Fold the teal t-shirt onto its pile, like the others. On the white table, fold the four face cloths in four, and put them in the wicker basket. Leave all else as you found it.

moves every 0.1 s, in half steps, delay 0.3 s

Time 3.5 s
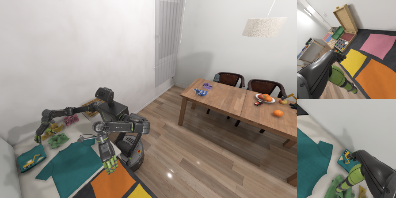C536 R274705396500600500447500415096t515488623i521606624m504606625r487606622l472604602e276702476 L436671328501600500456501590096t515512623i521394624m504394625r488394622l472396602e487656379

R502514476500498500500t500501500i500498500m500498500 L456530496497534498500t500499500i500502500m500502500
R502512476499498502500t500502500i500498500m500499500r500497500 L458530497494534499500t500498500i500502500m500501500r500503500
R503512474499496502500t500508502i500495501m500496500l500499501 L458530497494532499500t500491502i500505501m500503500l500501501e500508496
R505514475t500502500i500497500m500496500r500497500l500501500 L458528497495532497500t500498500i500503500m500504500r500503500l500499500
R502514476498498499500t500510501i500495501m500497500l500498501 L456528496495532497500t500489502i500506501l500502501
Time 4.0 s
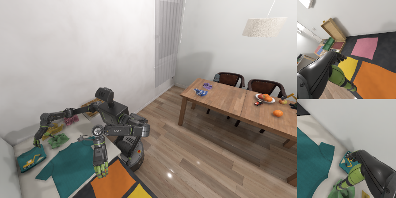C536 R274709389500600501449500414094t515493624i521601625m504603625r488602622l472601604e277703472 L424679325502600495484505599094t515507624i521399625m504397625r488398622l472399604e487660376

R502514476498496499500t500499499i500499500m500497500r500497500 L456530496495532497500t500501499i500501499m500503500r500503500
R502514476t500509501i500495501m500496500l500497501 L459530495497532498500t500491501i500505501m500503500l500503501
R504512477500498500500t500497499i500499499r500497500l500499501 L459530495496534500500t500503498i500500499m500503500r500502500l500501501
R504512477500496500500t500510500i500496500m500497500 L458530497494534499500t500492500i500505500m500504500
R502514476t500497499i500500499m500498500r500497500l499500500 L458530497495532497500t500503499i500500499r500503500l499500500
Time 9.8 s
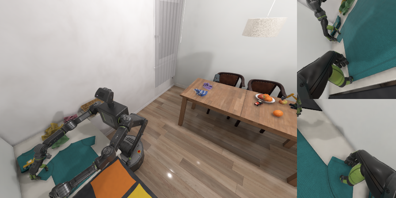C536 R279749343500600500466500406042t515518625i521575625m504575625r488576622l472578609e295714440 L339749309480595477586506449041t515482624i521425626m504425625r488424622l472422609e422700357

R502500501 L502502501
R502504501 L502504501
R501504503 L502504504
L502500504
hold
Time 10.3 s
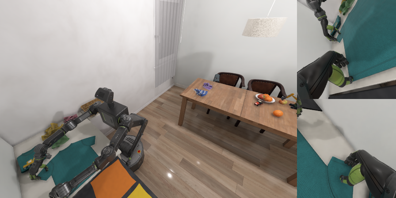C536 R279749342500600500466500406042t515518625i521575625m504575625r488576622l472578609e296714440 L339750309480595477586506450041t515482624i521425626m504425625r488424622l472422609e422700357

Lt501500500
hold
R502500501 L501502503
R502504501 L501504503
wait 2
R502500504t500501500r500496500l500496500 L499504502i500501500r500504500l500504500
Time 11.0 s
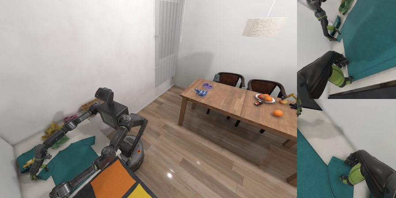C536 R279750342500600500466500406042t515518625i521575625m504575625r488576622l472578609e296715440 L339750309480595477586505449042t514482624i521425626m504425625r488424622l472422609e422700357

R503502506t501515497i500493499m500497499r500494500l500494500 L498502503t502485498i500508499m500504499r500507500l500506500
R502502508t503530492i500485497m500492498 L497502505t503469491i500517496m500509497
Rt505542483i500477494m500488497r500496500 L496502507499500502500t505458483i499523493m500513496l500504500
R500500507t504533485i500480494m500488497r500496500l500496500 L494500506t504467485i499520494m500512497r500505500l500505500
R502498508t502519491i499486496m500490498r500494500l500494500 Lt502482492i499514496m500509499r499506500l500506500
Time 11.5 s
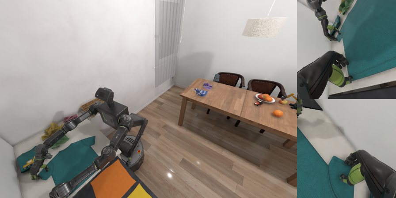C536 R279751343500600499466499406033t515525624i521572625m504574625r488572622l472573609e295715441 L338750310480595477586505450032t515475623i521429625m504427625r488429622l472427609e421700357

R504496509i499484495m500493499r499494500l500493500 L497496505t503483492i500516495m500506499r499507500l500506500
Rt502515492i499483494m500494499r500494500l500494500 L496498507t503482491i500518494m500507499r500506500l501506500
R503498506t502516491i500481493m500494499r500494500l500495500 L496498507t503481489i500519493m500508498r500505500l501506500
R503498506i499480493m501494499r500495500l500496500 L497498505t503480489i499520493r500504500
R503498506t502518490i499479492m501494499l500497500 L497498505t503478488i499521492m501508498r500504500l500504500
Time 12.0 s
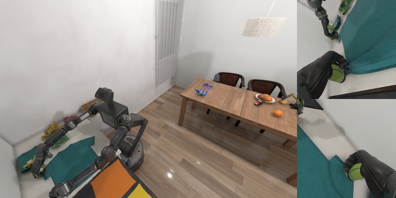C536 R279751344500600500466500406000t517551617i521562624m504560622r487564622l472566609e294716442 L337750310480595476586506450000t517453618i521438624m504439622r487437622l472434609e421701357

R503498506t502519489i498478492r500497500l501497500 L495500504t503477487i499522492
R502500508t502520488i499478491m500494498 L495500504t503477487m501506498r500503500l500503500
R502500508t502521488i499477491m500494498r500497500l500497500 L496500507t503476486i497524490m500504499r500503500l500503500
Ri499476491m500493498 L496502507t503476486i495524490m500504499r500503500l500503500
R504500505r500498500l500498500 L497502505
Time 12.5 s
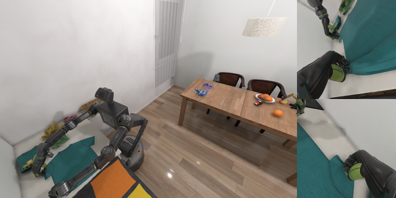C536 R280751346500600500466500406000t517551618i520562625m505556623r488558622l472560609e293717444 L336750311480595476586506450000t518452619i524439625m505448621r487443622l473441609e420700357

Rt503521487i496476490m500493497r500498500l500498500 Lt504477487m500504499r500502500l500502500
Ri503474489m501492497r500498500l500498500 Lt505477486i494524490m500505499r500502500l500502500
Rt503522487l500498500 Lr500502500
Rr500498500l500498500 Lt505476485i494526489r500502500l500502500
Ri498475489m501493497 Lm500505498r500502500
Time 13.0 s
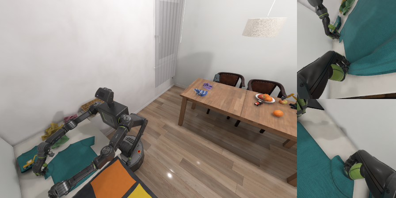C536 R280750347500600499466499406000t518554617i523561626m504554623r488554622l472556609e293717445 L335750312480595476586506450000t515449618i525440626m504449622r487447622l472445609e420700357

Ri498474489 Lt505475485l500502500
Rt504520487r500499500 L501504503t505474484i494526488m501506497
R499502502m501492497l500499500 Lr500501500
Rm501492496r500499500 Li495527488l500501500
R502500501t503521486i497473488m501492496r500499500 L502502501r500501500
R502486504499504502500r500499500l501499500 L501492503497502501500
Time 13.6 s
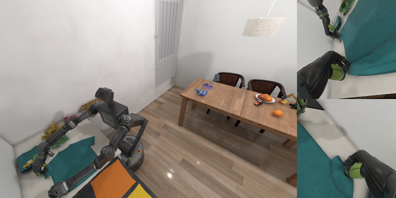C536 R280750347500600499466499406000t517555617i523560626m504553623r488552622l472554609e293717445 L335750312480595476586506450000t515449619i524441626m504450622r487450622l472448610e420700357

R504468505495506504500 L502480504495502501500t506474483i497528487m500507497
R505456507493508505500m501492496r500499500 L507470508493502505500
R509452512493510505500t504521486l500499500 L510466510493504505500
R514454515492510507500i498472487 L513468514493504505500t506473483i497529487r500501500l500501500
R517456519492510507500 L512470516493504505500
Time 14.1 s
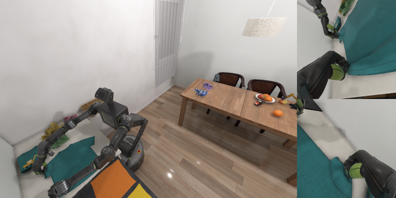C536 R280747347498600497463497407000t516556617i521560627m504552623r488551622l473553609e292716446 L335748312479594474586505449000t514449619i522440627m504450623r487451622l472449610e421700357

R518460524492510507500 L515472518493504505500
R522462526493510505500 L517474519493504505500
R522468529493510505500e494506515 L517478522493504505500e539484497
R524470530493510505500 L519480523493504505500
R524476530493508505500 L517484522494504503500
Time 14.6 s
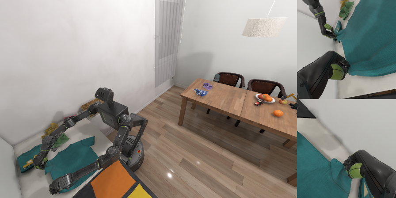C536 R284736352492599490455488411000t517556617i522560627m504551623r488550622l472552609e288715450 L338740315473591469583505445000t514449620i523440627m504450623r487451622l472450610e432696354

R523482527494506503500 L517488519494502503500
R515490518496504502500 L509492512
L504496505
hold
hold
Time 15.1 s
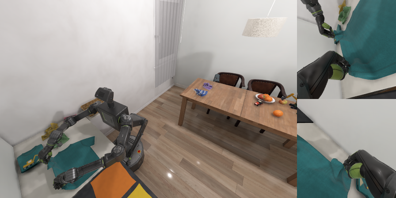C536 R290730359487598484449480416000t517556617i522560627m504551623r488550622l472552609e286716455 L342736320469588463582505443000t514449620i523440627m504450623r487452622l472450610e442693353

hold
hold
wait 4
R510494515497504501500 L508494509497502501500
R521490528494508503500 L517492519494502503500
R529488538493510505500 L522492526493504505500
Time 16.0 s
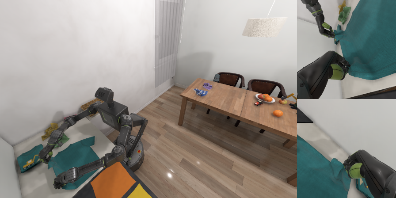C536 R290730359487598484449480416000t517556617i522560627m504551623r488550622l472552609e286716455 L342736320469588463582505443000t514449620i523440627m504450623r487452622l472450610e443693353

R534492541493510505500 L522496529493504505500
R534498541491510504500 L521498528493504505500
R532502540491510504500 L522502526493504505500
R531506539491510504500 L522504526492504502500e532492505
R531510539491508504500e493500517 L522508526492504502500
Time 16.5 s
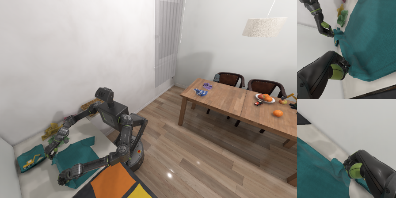C536 R297728367482596479444473422000t517556617i522560627m504551623r488550622l472552609e284717458 L346735325466585459580504440000t514449620i523440627m504450623r487452622l472450610e451692353

R531516539491508504500e490490517 L520508525491504504500
R528518535491510504500e490488513 L518512524493502505500
R528526532491510504500e496496507 L516516521493502505500
R522526529491510504500e494492506 L515518518491504504500
R520530525489510503500e494482503 L513520517491504504500
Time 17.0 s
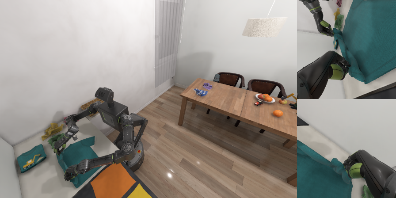C536 R305731377477593472439464430000t517556617i522560627m504551623r488550622l472552609e283718463 L352737331461580454578502437000t514449620i523440627m504450623r487452622l472450610e460691355

R518532520489508503500e491454495 L511520513492504502500
R515534518491508504500e493432484 L507520511492502502500
R510534515492508502500e496426479 L507520508493502505500
R507534511490508501500e505432471 L505520507493504505500
R503530506492508502500e509442468 L504518505494502503500
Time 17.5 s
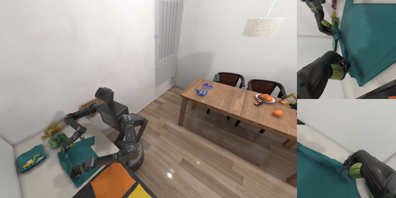C536 R310739383471589465435455439000t517556617i522560627m504551623r488550622l472552609e281713464 L355743335457575449576499435000t514449620i523440627m504450623r487452622l472450610e465693356

R501516503e508468479
R501504503e501488494 L501500503
Re502494497
hold
hold
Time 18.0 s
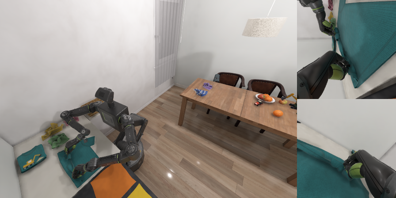C536 R311746384467587462432451446000t517556617i522560627m504551623r488550622l472552609e282698457 L356747336455571446575498434000t514449620i523440627m504450623r487452622l472450610e467695356

hold
hold
R499498502498500499500 L499498502498500499500
L497500501
hold
hold
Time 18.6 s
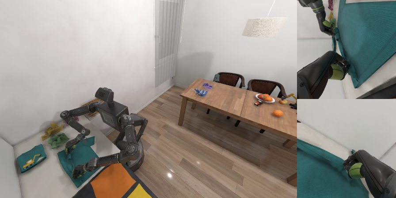C536 R311747385468587462432451445000t517556617i522560627m504551623r488550622l472552609e282697457 L356747336455571446575498434000t514449620i523440627m504450623r487452622l472450610e467695356

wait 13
R502498504t503518489i497474488m501495497r500501500l500501500 L503500499t506477486i497527488m501506497r500499500l500499500
R504498505t501503499i498484494m501501500r500505500l500505500e501492494 L505502499t503492495i498517493m500499499r500495500l499495500
R504498505t499483506i499497498m500508502r500511500l500507500e504484493 L505504499t501512503i498503497m500491502r500492500l500490500
R504498505t498477507i499500499m500509502r500508500l499509500e505480491 L505504499t501517504i498500498m500490502r500492500
R505498507t498468507i499505498m500515502r500511500l500507500e503486495 L506502497t501525505i498495498m500489502r500491500l500490500
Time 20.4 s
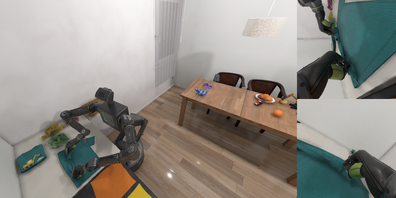C536 R311747385468587462432451446000t517556617i523560627m504551623r488550622l472552609e282697457 L356747335455571446575497434000t514449620i522440627m504450623r487451622l472449609e467695356

R505494507t498474505i498502498m500512502r500505500l500507500e503482495 L506498497t501521504m500492502r500491500l500493500
R507494508i499507500m500509501r500508500l500509500e504480493 L508498502t501514502i499491500m500490501r500490500l500492500
R507496508t500496500i499505501r500506500l500508500e508482491 L511498509t500505500i500494500r500492500l501492500
R509496512t500498500i500506501m500504500r500506500l500507500e508484491 L515496513m500494500r500493500l501493500
R512496516t500498500i500505500m500504500r500505500l500506500e508486491 L518498517t500502500i501497501m500496500r500494500l500494500
